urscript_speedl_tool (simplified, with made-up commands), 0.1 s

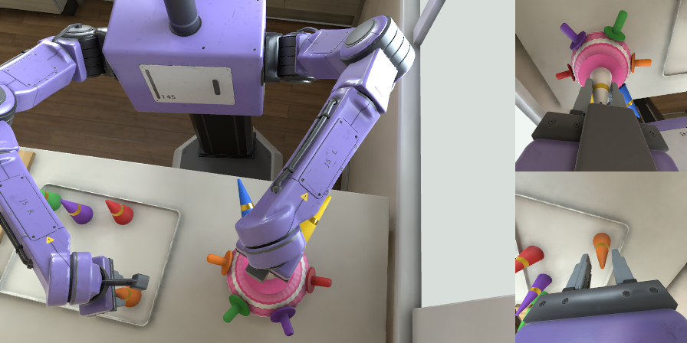R -298 824 75, 0 100 0, 22 0 -98, 39. L 12 710 114, 0 100 -1, -85 1 53, 33. Base. Camera 927, -1 93 38, 100 1 0

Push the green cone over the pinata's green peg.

right: speedl(in_tool([0.003, 0.000, 0.101, 0.00, 0.00, 0.00]), a=5)
right: rq_move(152)
left: speedl(in_tool([0.000, 0.000, 0.000, 0.00, 0.00, 0.00]), a=5)
left: rq_move(192)
set_base([0.000, 0.000, 0.00])
